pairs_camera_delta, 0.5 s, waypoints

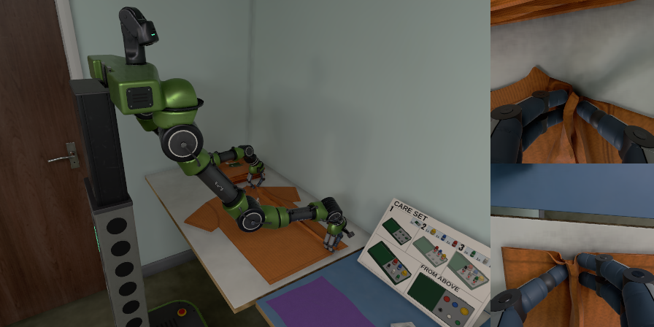R 380 363 1375, -2 90 43, -76 26 -60, 10, tips 0 -13 144, 12 14 145, -12 13 146. L 60 129 1856, -3 90 43, 96 -10 27, 10, tips 0 14 144, 12 -14 145, -12 -14 145. Base. Camera 919, 3 -91 -42

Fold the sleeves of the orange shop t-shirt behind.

R: position x=-1 y=+3 z=+1 rotation rx=-0.1 ry=-0.1 rz=+0.1 grip=-10 thumb thumb_x=+0 thumb_y=+26 thumb_z=-14 index index_x=+0 index_y=-22 index_z=-9 middle middle_x=+0 middle_y=-22 middle_z=-10 | L: position x=-1 y=+3 z=+1 rotation rx=-0.1 ry=-0.1 rz=+0.1 grip=-10 thumb thumb_x=+0 thumb_y=-25 thumb_z=-14 index index_x=+0 index_y=+21 index_z=-9 middle middle_x=+0 middle_y=+21 middle_z=-8 | base forward=+0 left=+0 turn_left=+0.0
